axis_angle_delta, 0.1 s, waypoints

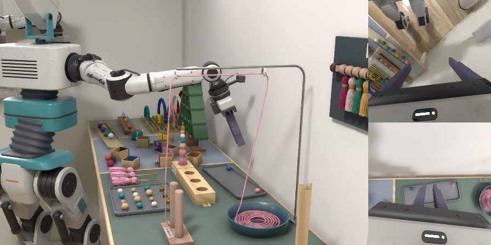R -2 -851 137, 18 -35 -92, -90 -43 -2, 22. L 420 180 289, 0 0 -100, 0 100 0, 128. Base. Camera -1427 -1182 548, 91 34 -23, 35 -94 0

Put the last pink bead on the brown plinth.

right position: -3.8 -3.6 -3.6; rotation: -0.68 -0.20 -0.71 9.9
left position: 0.0 0.1 0.0; rotation: 0.98 -0.21 0.06 0.1
base: 0.1 0.0 0.0
